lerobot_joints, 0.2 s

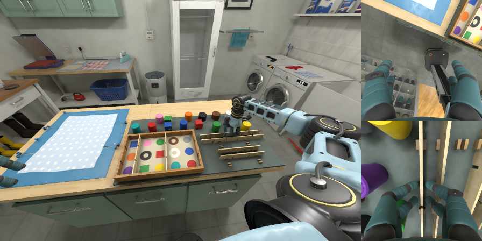R joints 55 79 -66 80 -95 79 21, 443 -525 46, 0 -1 -100, -94 35 0, 13, tips 19 -15 131, 19 15 131, -19 15 131, -19 -15 131. L joints 134 67 -103 112 -63 109 -43, 383 285 339, 0 0 -100, 0 -100 0, 112, tips 19 66 131, 19 -66 131, -19 -66 131, -19 66 131. Torso joints 734. Base. Head -26 41. Camera 128 -38 582, 67 -33 -66, -45 -90 0
{"right_j1.pos": 55.4, "right_j2.pos": 78.5, "right_j3.pos": -65.8, "right_j4.pos": 80.3, "right_j5.pos": -95.2, "right_j6.pos": 79.1, "right_j7.pos": 21.1, "right_grip.pos": 12, "right_thumb_x.pos": 18.6, "right_thumb_y.pos": -15.0, "right_thumb_z.pos": 131.3, "right_index_x.pos": 18.6, "right_index_y.pos": 14.6, "right_index_z.pos": 131.2, "right_middle_x.pos": -18.6, "right_middle_y.pos": 14.8, "right_middle_z.pos": 131.5, "right_ring_x.pos": -18.6, "right_ring_y.pos": -15.0, "right_ring_z.pos": 131.4, "left_j1.pos": 134.2, "left_j2.pos": 67.0, "left_j3.pos": -103.4, "left_j4.pos": 111.9, "left_j5.pos": -63.4, "left_j6.pos": 108.8, "left_j7.pos": -42.5, "left_grip.pos": 100, "left_thumb_x.pos": 18.6, "left_thumb_y.pos": 66.1, "left_thumb_z.pos": 131.0, "left_index_x.pos": 18.6, "left_index_y.pos": -66.1, "left_index_z.pos": 131.1, "left_middle_x.pos": -18.6, "left_middle_y.pos": -66.1, "left_middle_z.pos": 131.1, "left_ring_x.pos": -18.6, "left_ring_y.pos": 66.1, "left_ring_z.pos": 131.0, "t1.pos": 734.1, "forward.pos": 0.0, "left.pos": 0.0, "turn_left.pos": 0.0, "pan.pos": -26.5, "tilt.pos": 41.2}

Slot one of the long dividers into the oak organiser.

{"right_j1.pos": 55.4, "right_j2.pos": 78.5, "right_j3.pos": -65.8, "right_j4.pos": 80.4, "right_j5.pos": -95.2, "right_j6.pos": 79.1, "right_j7.pos": 21.1, "right_grip.pos": 4, "right_thumb_x.pos": 18.6, "right_thumb_y.pos": -10.0, "right_thumb_z.pos": 131.3, "right_index_x.pos": 18.6, "right_index_y.pos": 9.6, "right_index_z.pos": 131.2, "right_middle_x.pos": -18.6, "right_middle_y.pos": 8.8, "right_middle_z.pos": 131.5, "right_ring_x.pos": -18.6, "right_ring_y.pos": -9.0, "right_ring_z.pos": 131.4, "left_j1.pos": 134.2, "left_j2.pos": 67.0, "left_j3.pos": -103.4, "left_j4.pos": 111.9, "left_j5.pos": -63.4, "left_j6.pos": 108.8, "left_j7.pos": -42.5, "left_grip.pos": 100, "left_thumb_x.pos": 18.6, "left_thumb_y.pos": 66.1, "left_thumb_z.pos": 131.0, "left_index_x.pos": 18.6, "left_index_y.pos": -66.1, "left_index_z.pos": 131.1, "left_middle_x.pos": -18.6, "left_middle_y.pos": -66.1, "left_middle_z.pos": 131.1, "left_ring_x.pos": -18.6, "left_ring_y.pos": 66.1, "left_ring_z.pos": 131.0, "t1.pos": 734.1, "forward.pos": 0.0, "left.pos": -0.1, "turn_left.pos": 0.0, "pan.pos": -26.5, "tilt.pos": 41.2}
